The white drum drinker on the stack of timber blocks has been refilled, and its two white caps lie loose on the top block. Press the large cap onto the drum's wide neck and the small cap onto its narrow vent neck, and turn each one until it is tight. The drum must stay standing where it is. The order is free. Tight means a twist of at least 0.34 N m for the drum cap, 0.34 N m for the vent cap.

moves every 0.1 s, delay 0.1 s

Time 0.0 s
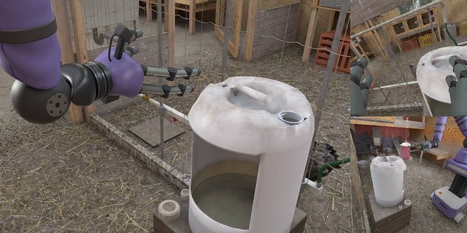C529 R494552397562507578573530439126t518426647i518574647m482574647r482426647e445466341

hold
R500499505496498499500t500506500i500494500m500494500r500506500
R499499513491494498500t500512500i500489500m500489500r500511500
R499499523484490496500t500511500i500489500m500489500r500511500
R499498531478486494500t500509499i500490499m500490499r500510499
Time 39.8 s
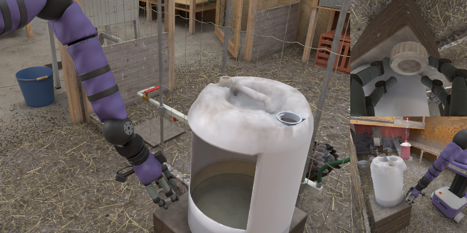C529 R495651423548587508483500599057t518464647i518537647m482530646r482470646e432520428

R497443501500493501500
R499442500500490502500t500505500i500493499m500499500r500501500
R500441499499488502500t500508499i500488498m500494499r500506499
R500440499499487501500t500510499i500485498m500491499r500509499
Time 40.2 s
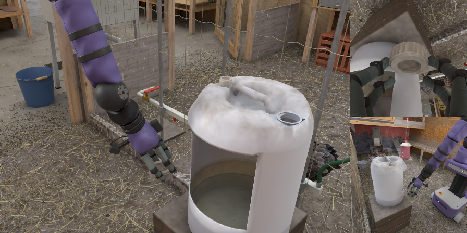C529 R494628424545588513472500596057t518464647i518537647m482531646r482469646e432494418

R500441500499487501500t500508498i500488498m500495499r500505499
R500441500500488501500t500506499i500490499m500501500r500499500
R500441500500488502500t500505499i500492499m500504501r500496501
R499441499499488502500t500504500i500493500m500505501r500495501
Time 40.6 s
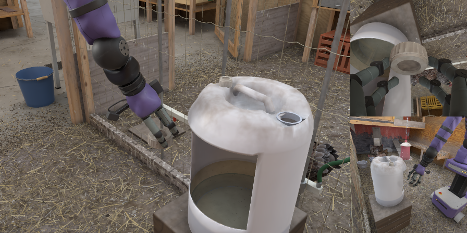C529 R494599424540589522452500588056t518464647i518536647m482527645r482473646e431470395

R501442499499488501500i500494500m500504501r500496501
R501445501500488501500i500495499m500503500r500497500e500474434
R506448499500488501500t500504499i500495499e498482442
R511451496500487501500t500503499m500502500r500498500e501490448
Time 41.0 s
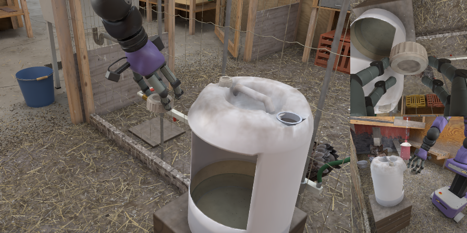C529 R494577423536590526439501579057t518464647i518537647m482531646r482469646e431458367

R521456492501486501500t500504499i500494499m500500501r500501500e508498452
R535465486501484501500t500506500i500490499m500497500r500503500e519508455
R546476480501484501500t500509499i500487498m500493499r500507499
R553488476502485500500t500508499i500488499m500495499r500505499
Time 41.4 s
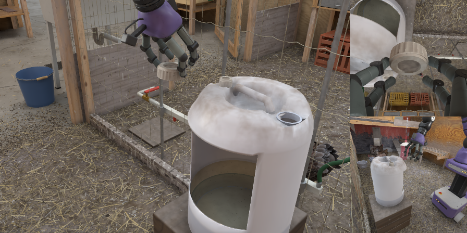C529 R506559419528590533423500563056t518464647i518536647m482530646r482470646e439460348

R555496475502486499500t500506499i500491499m500499500r500501500
R555499475502487499500t500505499i500493499m500503500r500497500
R553498475502488499500t500504499m500504500r500496500
R554499475501488499500i500494499m500504500r500496500
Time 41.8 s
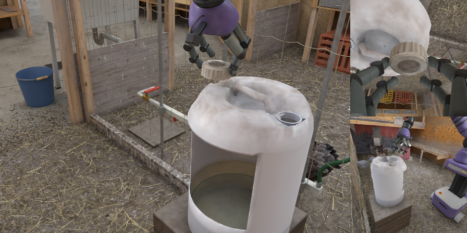C529 R530557409520589541411499545056t518464647i518537647m482528646r482472646e455477336

R554500476501488498500t500504500i500495500r500497501
R549499479501489498500i500494499m500501500
R541499481501491499500t500507499i500490499m500497500r500503500
R531499487501494499500
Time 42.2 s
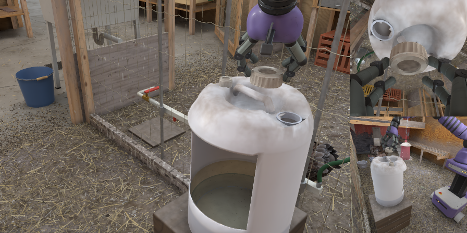C529 R552557399513588546404499529057t518464647i518537647m482531646r482469646e469497338

R521499491501496499500t500506499i500491499m500498500
R510498495t500505499i500493499m500501500r500499500
Rt500504499m500502500
Rt500503499i500494499m500503500r500497500
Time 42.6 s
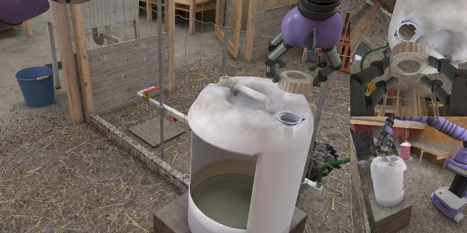C529 R560557395511587547403500524056t518464647i518537647m482529646r482471646e473504342

R499499503i500495499r500497500
R499501502i500494499m500501500r500499500
R499507500t500507500i500490499m500496500r500504500
R499514497501500499500t500510499i500486498m500493499r500508499
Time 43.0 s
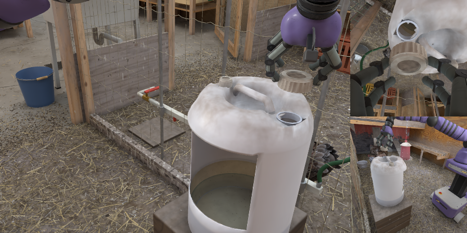C529 R559557396511587547403500524057t518464646i518537647m482531646r482469646e473504341

R499519497i500487498
R499519497t500507499i500490499m500498500r500501500
R499516497501500500500t500506499i500492499m500503501r500497501
R499513497t500505499i500493499m500505501r500495501
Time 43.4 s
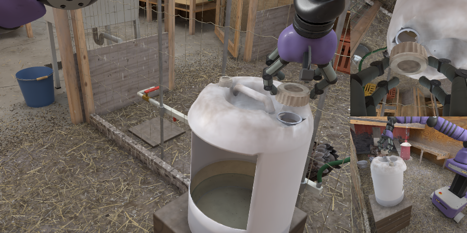C529 R559566395512587548403500524056t518464647i518536647m482526646r482474646e473506337

R500511498t500504499i500494499r500495500
R500510500m500504500r500496500
R500508500t500503499i500495499r500497500
R500506500t500504500i500494499
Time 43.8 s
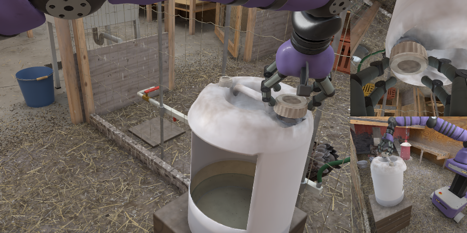C529 R559570395512586549403500524057t518464647i518537647m482531646r482470646e473507336

R500505500t500506500i500491499m500497500r500502500
R500504500t500509499i500487498m500493499r500507499
Rr500506499
Rt500507499i500490499m500498500r500502500
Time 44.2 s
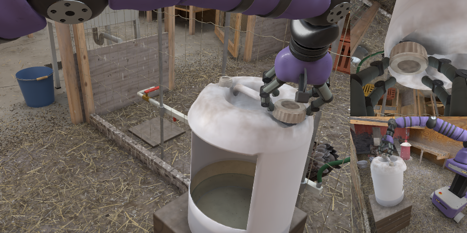C529 R559572395512587549403500524056t518464647i518536647m482526645r482474645e474508336

Rt500505499i500492499m500503500r500497500
Ri500493500m500505501r500496501
Rt500504500i500494500r500496501
Rt500504500i500495500m500504501r500496501
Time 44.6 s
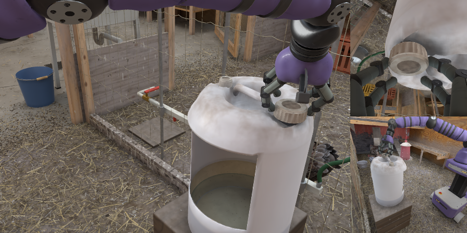C529 R559572394512587549403500524057t518464647i518536647m482530646r482471646e474508336

R499500501500502500500
R499499501500505500500t500504499
R500498501500510500500i500494499m500499500r500500499
R500497500500515500500t500507499i500493499m500497499r500503499
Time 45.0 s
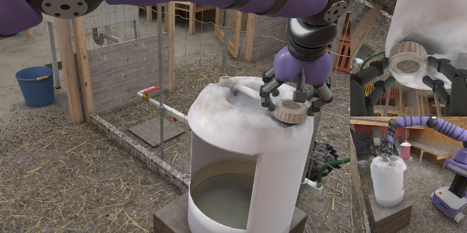C529 R559572394516587547405500531057t518463647i518536647m482532647r482468646e472505335

R499497500500525500500t500509499i500490498m500494499r500506499
R499497500500535500500i500489498r500506499
R498498500500540500500i500491499m500497500r500503500
R498498500500542500500t500508499i500494499m500501500r500499500
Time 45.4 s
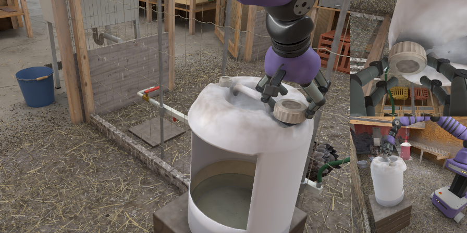C529 R560572394536587535430500572056t518462647i518534647m482526646r482474645e466490339

R498498500500542500500t500507499i500496499m500503500r500496501
R497498500500542500500t500507499m500504501r500496501
R497498500499542500500t500506499i500497500m500504501r500496501
R498497501499542500500t500507499i500496499m500501500r500499500
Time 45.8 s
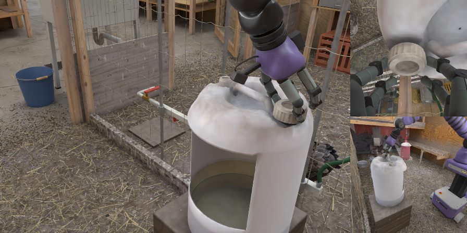C529 R560572392550586507486500599057t518462647i518535647m482530646r482470646e459480363

R498497501499542500500t501508498i500494499m500498499r500502499
R498497502499542500500t501509499i500493499m500496499r500504499
R498497503499543500500i500492499
R499498502499542500500t500507499i500493499m500499500r500501500
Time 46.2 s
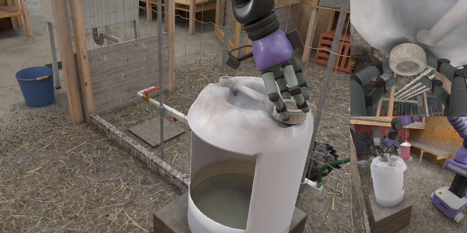C529 R560571391544586476548501588056t517463647i518535647m482528646r482472646e457488384

R498497504500537500500t501507499i500495500m500502501r500498501
R497497506500531500500t502507499m500503501r500497501
R498498505500520500500t501510499i500493499m500499500r500501500
Rt500512498i500491498m500497499r500504499
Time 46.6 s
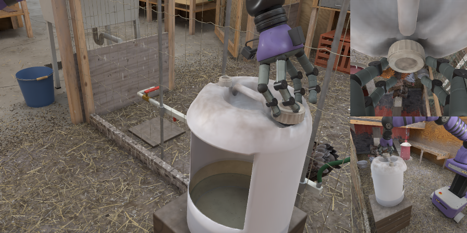C529 R559571390529586459581501559057t518461647i518534647m482529646r482471646e463503390

Ri500491498m500495499r500505499
Ri501492498m500498499r500502499
Rt500510499i501494499m500500499r500499500
Rt500504499i500497499m500501500r500499500
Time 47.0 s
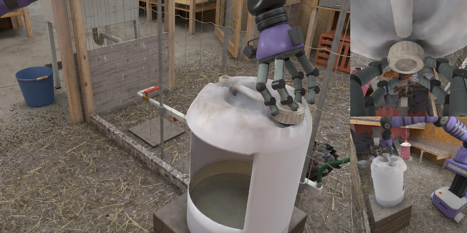C529 R559571390529586458582501558056t518461647i518533647m482526645r482474645e463504390

Rt500499500i500501500
Rt500499500m500502501r500499500
R499499503t500499500i500502500m500503500r500497500
Rt500499500i500503500m500503500
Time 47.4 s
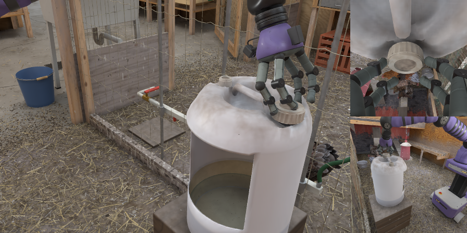C529 R559571391529586458581501558060t518458647i518534647m482527646r482473645e463504390

Rt500497500i500505500m500505500r500495500
Rt501494500i500508500m500513501r500487501
Rt501496499r500487501
Rt500499499m500509501
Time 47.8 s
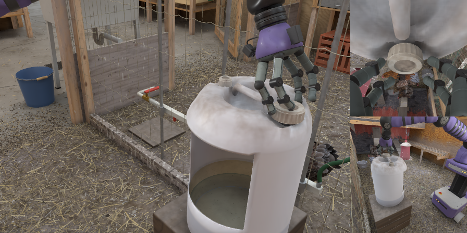C529 R559571392529586458581501558072t518453647i518541647m482539646r482461646e463504390

Rt500503499
R501498499501492500500t500504500m500502500
R503495497502479501500
R502494497502467501500
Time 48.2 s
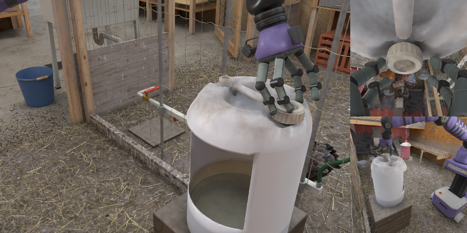C529 R559570391534587464572500570070t518456647i518542647m482542647r482458646e461498388

R502498500501458501500
R501499502500453500500
R500499502500452500500
R500500503500452500500
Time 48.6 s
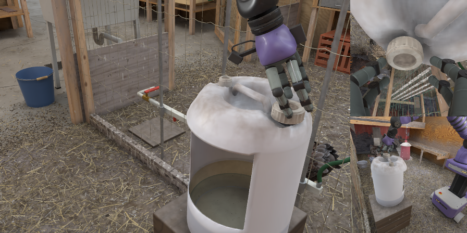C529 R560569393548588498503501600069t518457647i518542647m482542647r482458646e457482373

R500500503501452501500
R500500502501452501500
R500499502501451500500t500501500
R499499502501452500500
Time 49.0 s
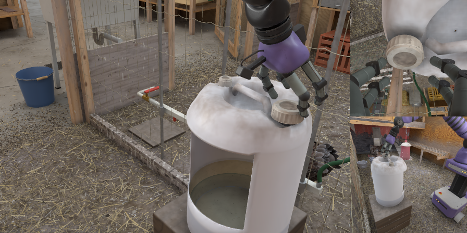C529 R560569395537588531435501576069t518457647i518542646m482542647r482458646e464485347

R498500500501452501500
R497502500501457500500
R499507499501466500500
R500506499500479500500
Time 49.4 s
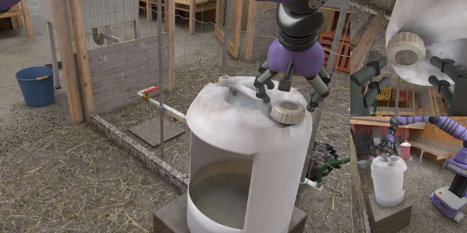C529 R558570396515588546405500531069t518458647i518542647m482542647r482458646e472503338

R500503498500492500500
hold
hold
R500499499
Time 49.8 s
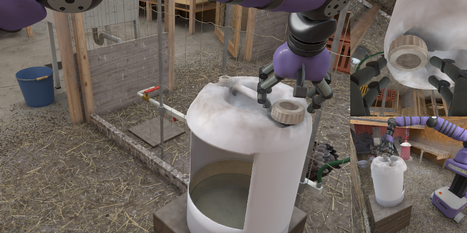C529 R558571395512587547403500524069t518458647i518542647m482542647r482458646e473506338

R500500501
R499500502
R498499501
R498499500
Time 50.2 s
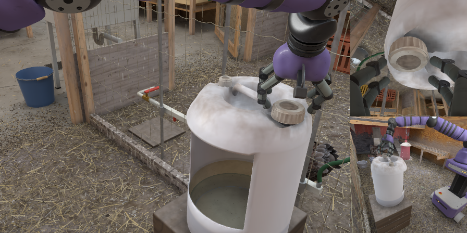C529 R558571395512587547403500524069t518458647i518542647m482542647r482458646e473505338

R498500500
hold
hold
R500500498
Rt500504500i500496500m500496500r500504500
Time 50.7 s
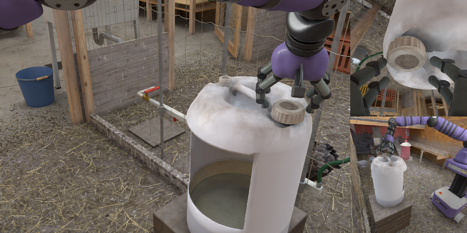C529 R557571396512587547403500524069t518458647i518542647m482542647r482458646e473505338

Rt500505500i500495500m500495500r500505500
Rt500505500i500495500m500495500r500505500
R500500500t500500499i500495500m500495500r500505500
Rt500499500i500495500m500495500r500505500
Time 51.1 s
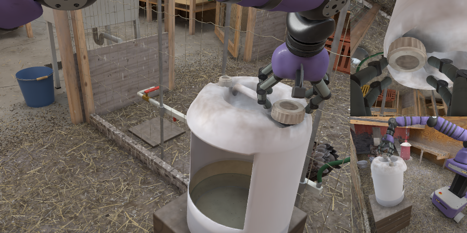C529 R558571395512587547403500524061t518461647i518538647m482538647r482463646e473505338

Rt500506499i500493499m500493499r500507499
Rt500520497i500475494m500475494r500524494
R500499500t500532491i500459485m500461485r500539485
R500499500500503500500t500532490i500458483m500466485
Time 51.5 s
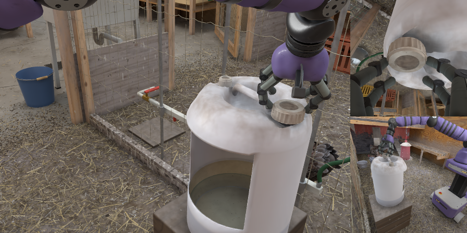C529 R558571395512587547403500524056t518463646i518534646m482521644r482479643e473505338

R500499499500512500500t500525494i500467489m500491497r500510497
R500499498500523500500t500517497i500477494m500509505r500491505
R500499498500533500500t500512498i500484497m500515506r500485506
R500499498500540500500t500508499i500490498m500517506r500483506
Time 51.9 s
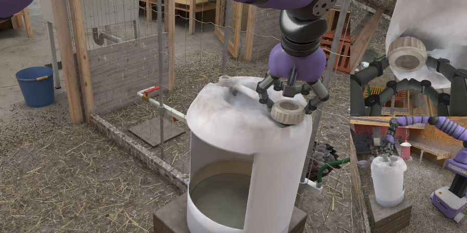C529 R559571395526587541415500553056t518462647i518534646m482513642r482487642e468495337

R500500498500542501500t500506499i500494499m500515504r500485504
R500500498500542501500t501505499i500497499m500512502r500488502
R499500498500543500500
R498500498499543500500t501509499i500492499m500500499r500500499
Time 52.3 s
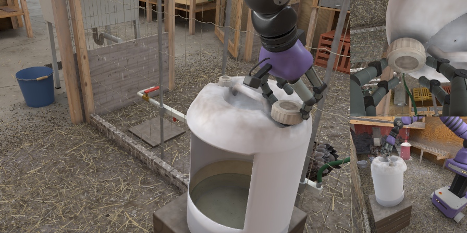C529 R560571393545587518463500593058t518460647i518534646m482529646r482471646e461482354

R498499498499543500500t500515498i500485497m500490498r500510498
R498499499500542500500t500521496i500475494m500481495r500520495
R498499499500543500500r500516496
R498499499500543500500t501517496i500479495m500494498r500506498
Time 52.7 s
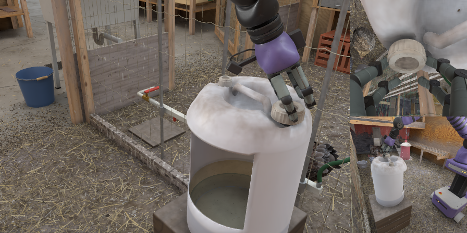C529 R560571391548588492518500598056t518462647i518534646m482516642r482484642e457484377

R497498500500542500500t501511498i500485497m500507502r500493502
R497498501500540500500t501508499i499490498m500514504r500486504
R497499502500534500500t500505499i499493499m500515504r500485504
R496499504500526500500t501504500i499496500m500512503r500488503
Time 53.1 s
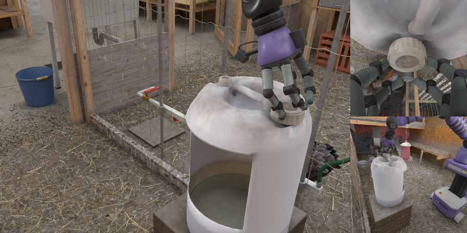C529 R559571389534587466570500571057t518462647i518534646m482522644r482479644e461498388

R498499503500514500500t501506499i499496500
Rt501510498i499490498m500497499r500503499
Rt501516497i499482496m500487496r500513496
Rt500519496i499477494m500482495r500518495
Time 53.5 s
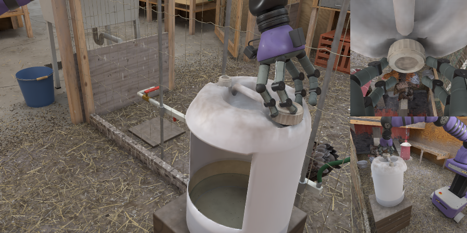C529 R559571389528587460582501558057t519462646i518534646m482525645r482476645e463503389

Rt500512498i499485497m500492498r500508498
Rt500503500i500497500m500507502r500493502
Rt500499500i500501500m500513503r500487503
Rt500498500i500502500m500512503r500488503
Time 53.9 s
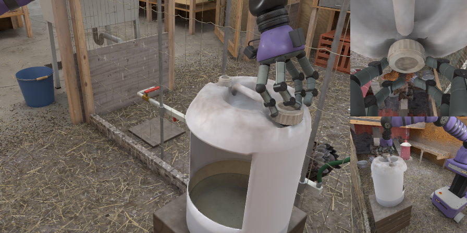C529 R559571389528587460582501558058t518461647i518534647m482520644r482480644e463503389

Rt500498500i500503500m500508501r500492501
Rt500498500i500503500m500506501r500494501
Rt500495500i500507500m500510501r500490501
Rm500511501r500488501
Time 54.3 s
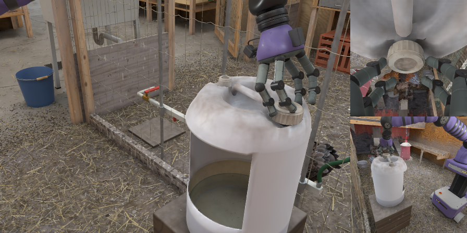C529 R558571390528587460582500558064t518457647i518537647m482531646r482469646e463503389

R500500499t500498500i500504500m500509500
Rt500501500r500494500
R500499500500497500500t500503500m500503500
R500495500500488500500t500503500
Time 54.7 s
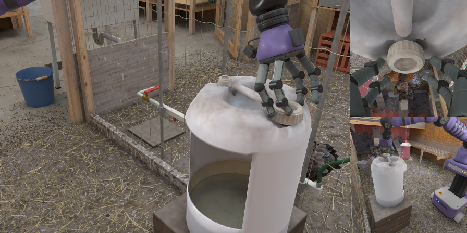C529 R559571390528587460581500558071t518455647i518542647m482541646r482459647e463503389

R501493501500478500500
R501495501500469500500
R501499501500463500500
R500499501500461500500
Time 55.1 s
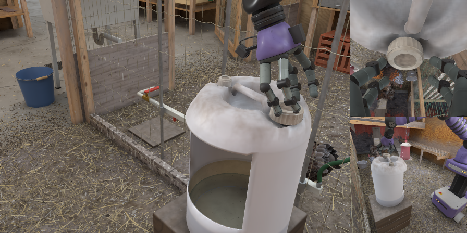C529 R559570391541587473554501584069t518457647i518542647m482542646r482458647e457488384

R500500502501461500500
R500500502501461500500
R500501502500463500500
R500505502500469500500
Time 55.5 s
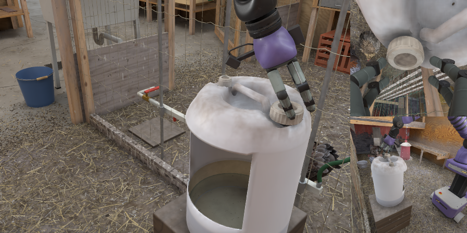C529 R560570392549587501497500600069t518457647i518542647m482542646r482458647e458480366

R501507501500477500500
R500505500500488500500
hold
hold
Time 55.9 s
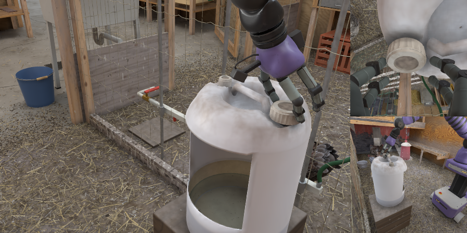C529 R560572394547587514470501595069t518457647i518542647m482542646r482458647e460481358

R500500499
hold
hold
R501500498
R501500497
